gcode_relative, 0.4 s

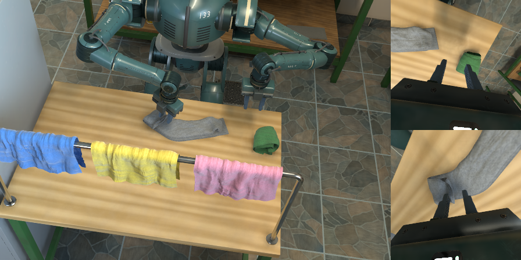R 388 -36 862, -5 -9 -99, 54 84 -10, 31. L 356 283 956, 3 1 -100, -6 100 0, 44. Base. Camera 1476 117 2210, -61 -2 -79, -12 99 7

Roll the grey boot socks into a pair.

T1 G91 G1 X-5.9 Y-8.9 Z9.9 A5.1 B-3.6 C-0.1 S33.8
T2 G91 G1 X-0.1 Y6.3 Z2.8 A-0.3 B1.5 C-2.8 S43.7
